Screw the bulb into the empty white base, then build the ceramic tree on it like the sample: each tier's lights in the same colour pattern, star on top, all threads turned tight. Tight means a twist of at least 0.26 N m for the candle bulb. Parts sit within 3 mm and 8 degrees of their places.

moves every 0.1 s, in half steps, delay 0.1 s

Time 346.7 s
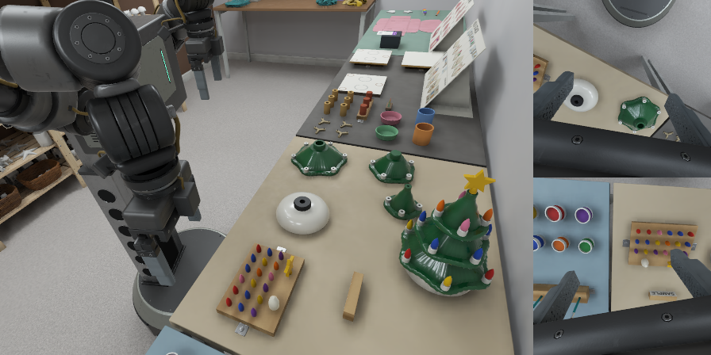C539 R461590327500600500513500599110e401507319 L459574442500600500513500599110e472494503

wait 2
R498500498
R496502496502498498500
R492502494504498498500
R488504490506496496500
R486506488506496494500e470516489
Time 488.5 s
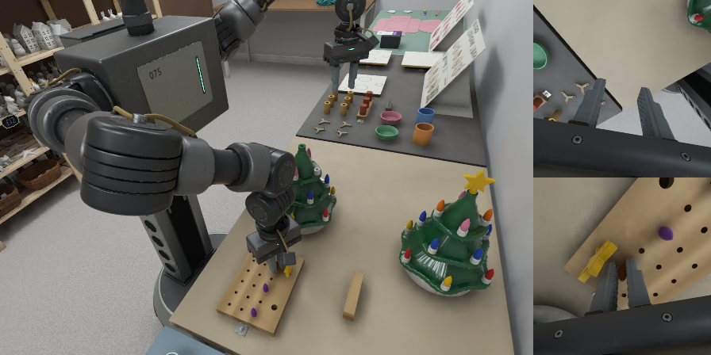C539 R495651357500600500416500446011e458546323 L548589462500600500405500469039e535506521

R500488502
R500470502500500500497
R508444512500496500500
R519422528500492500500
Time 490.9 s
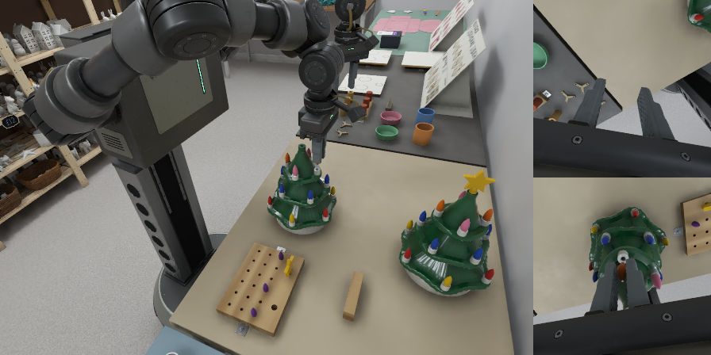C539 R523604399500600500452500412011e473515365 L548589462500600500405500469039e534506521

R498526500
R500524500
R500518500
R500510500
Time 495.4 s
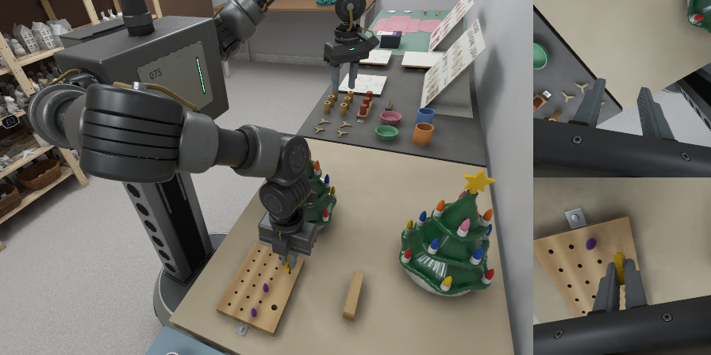C539 R502641355500600500590500457007e460537327 L548589462500600500405500469039e534506521

R513406556500548500500
R515408562500556502500
R515410566500558502500e509446542
R515414566500560500500e509448546
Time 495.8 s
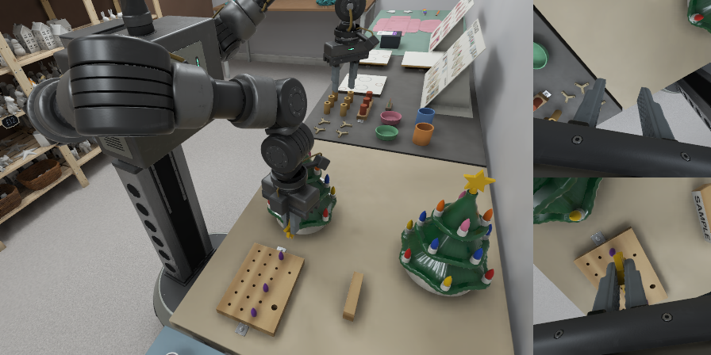C539 R505622365500600500572500431007e460526332 L548589462500600500405500469039e534506521

R515412568500562500500
R516414570500564500500
R518416572502564500500
R518418574502564500500e505444568
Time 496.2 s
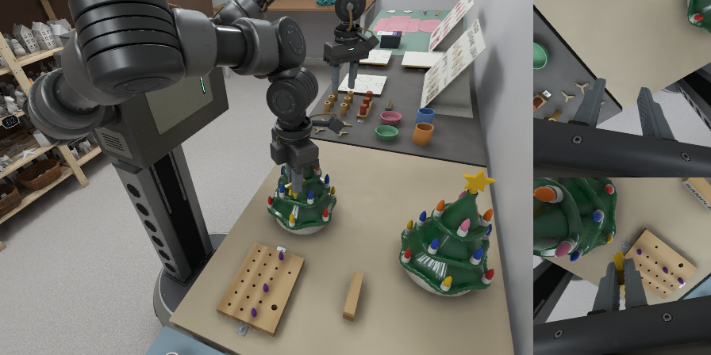C539 R508605379500600500537500407007e462516342 L548589462500600500405500469039e534506521

R518420574500566502500e502440576
R518424574500566502500e500442582
R516434570500562500500e502458572
R513450556500550500500e501470558
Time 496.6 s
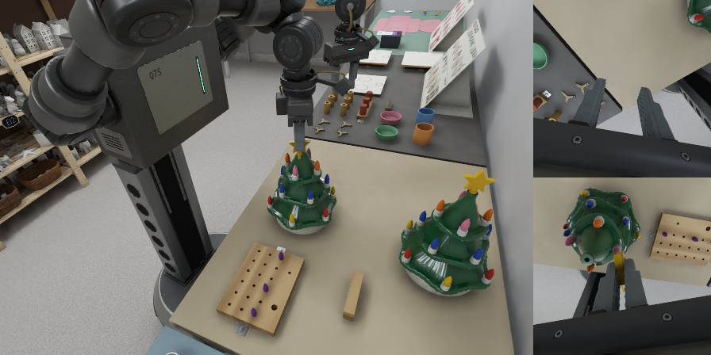C539 R512586396500600500486500401007e463503360 L548589462500600500405500469039e535506521

R509474538500536500500e501480542
R506490520500522500500e499488526
Re498494512
hold
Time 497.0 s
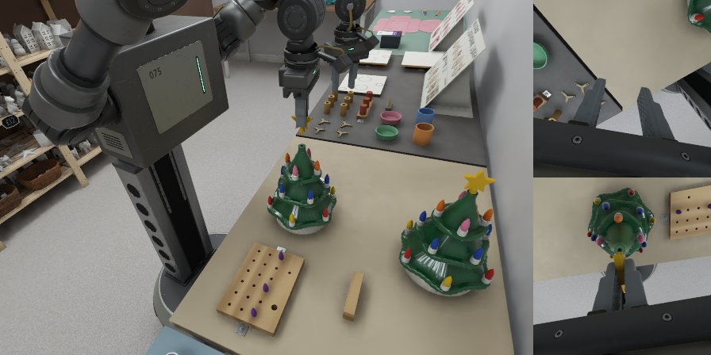C539 R514581403500600500464500407007e463500366 L548589462500600500405500469039e535506521

R500500500
hold
R498508502
R498522502
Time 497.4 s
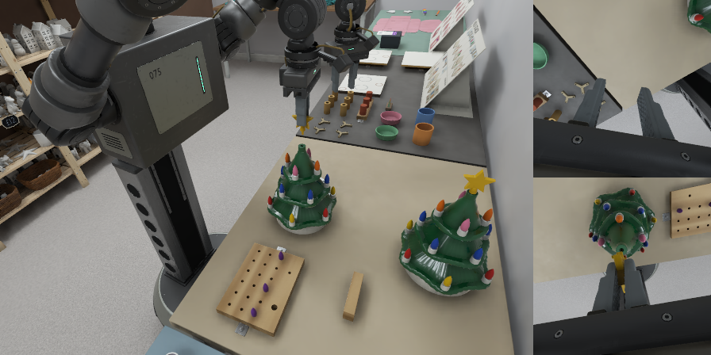C539 R514581403500600500463500407007e463500367 L548589462500600500405500469039e535506521

R498532502
R500534500
R498532500
R500528500
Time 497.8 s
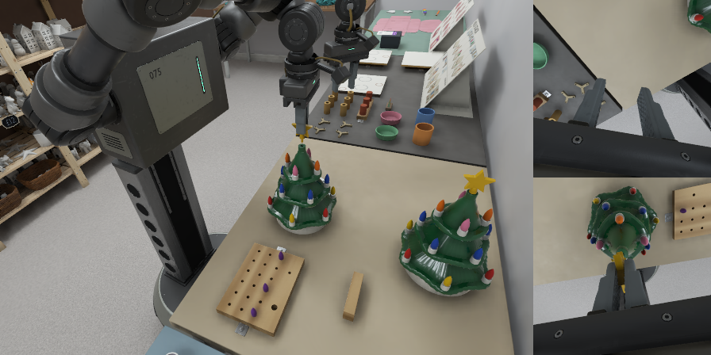C539 R514588404500600500463500407007e465504365 L548589462500600500405500469039e535506521

R500522502
R500516500
R498510500
hold
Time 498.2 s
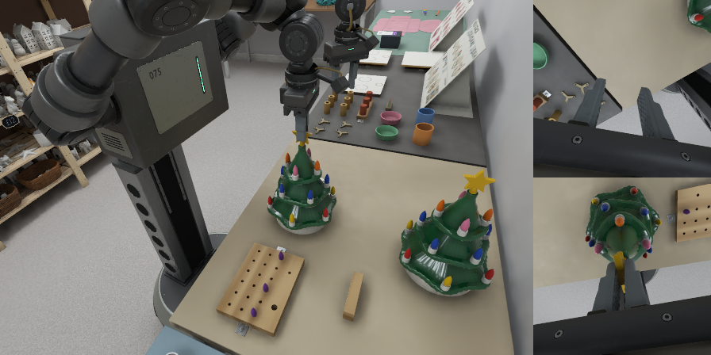C539 R514592404500600500464500407007e467506364 L548589462500600500405500469039e535506521

hold
hold
R500500500500500500526
hold
hold
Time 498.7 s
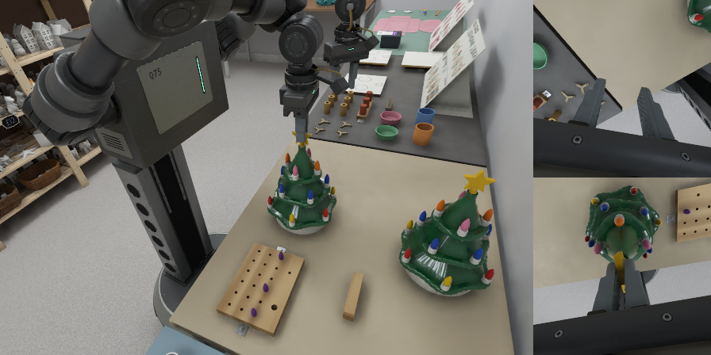C539 R514592404500600500464500407013e467506364 L548589462500600500405500469039e535506521

hold
hold
hold
R500490500
R500472500
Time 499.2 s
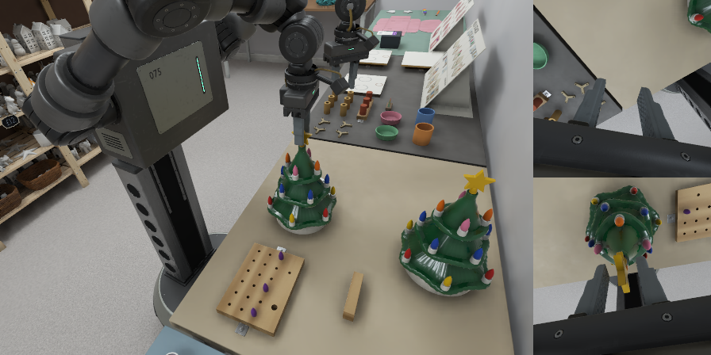C539 R514592404500600500464500407033e467506364 L548589462500600500405500469039e535506521

R494450494500500500504
R480432482
R461440461500500500514
R439466439e443470437
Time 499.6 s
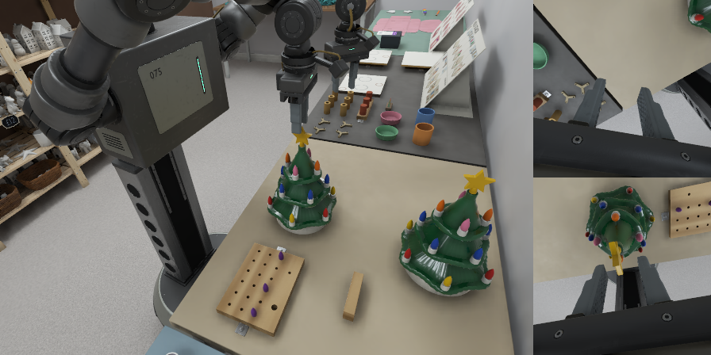C539 R511581402500600500464500407044e463501364 L548590462500600500405500469039e535506521

R428488430502500500509e438480419
R428496430
R441498441500500500503
R457498459
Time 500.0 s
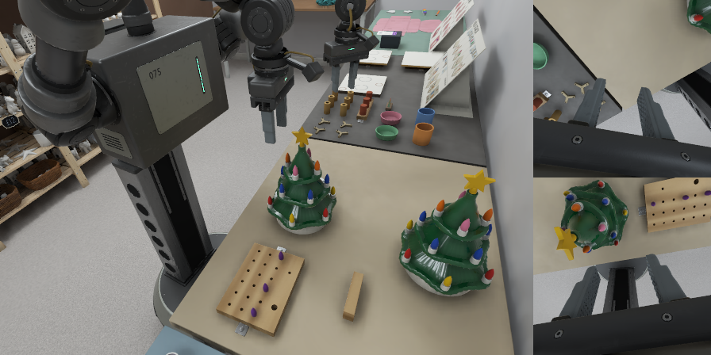C539 R496579386501600501464501407059e448496346 L547589462500600500405500469039e535506521

R476498479
hold
R498500500500500502500
hold
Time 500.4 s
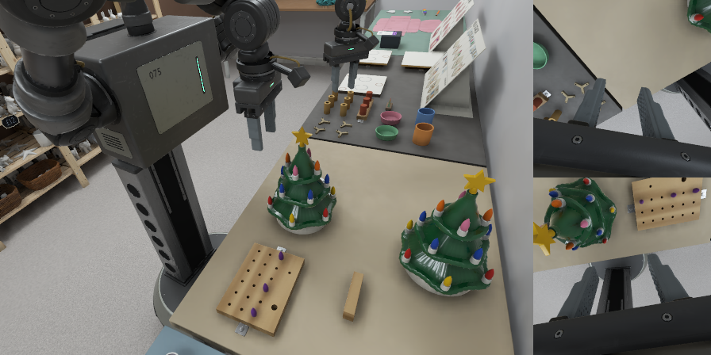C539 R493578384500600500464501407059e445496343 L548589462500600500405500469039e535506521

hold
hold
R500500500
hold
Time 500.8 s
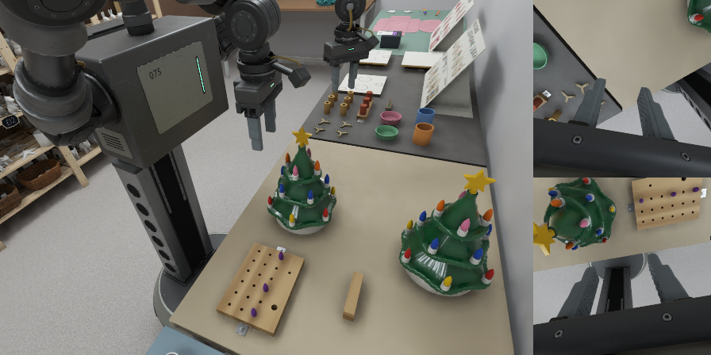C539 R493578384500600501463501407059e446496343 L548589462500600500405500469039e535506521

hold
hold
hold
hold
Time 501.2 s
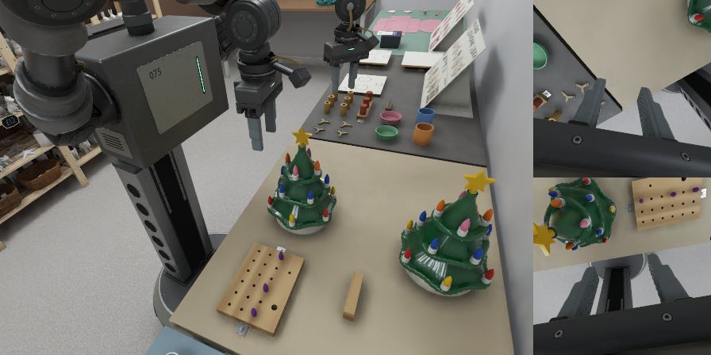C539 R493578384500600501463500407059e446496343 L548589462500600500405500469039e535506521

R500500500
done
